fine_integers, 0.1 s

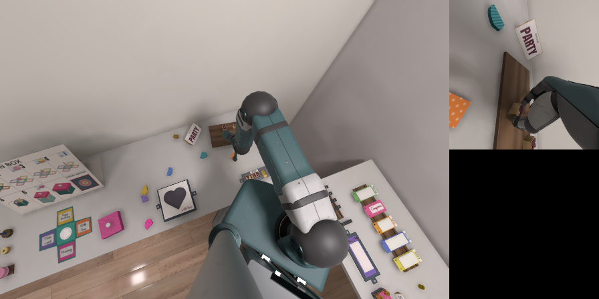R 403 395 32, 52 -4 -85, 8 100 0, 14, tips 15 26 124, 15 66 125, 6 43 74. Base. Head 31 69. Camera -12 202 984, 31 18 -93, 51 -86 0
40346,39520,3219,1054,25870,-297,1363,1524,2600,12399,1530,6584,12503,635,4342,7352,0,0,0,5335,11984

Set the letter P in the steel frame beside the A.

40348,39540,3504,1057,25873,-295,0,1624,3590,12203,1636,5685,12301,635,4341,7051,18,0,1,5333,11983
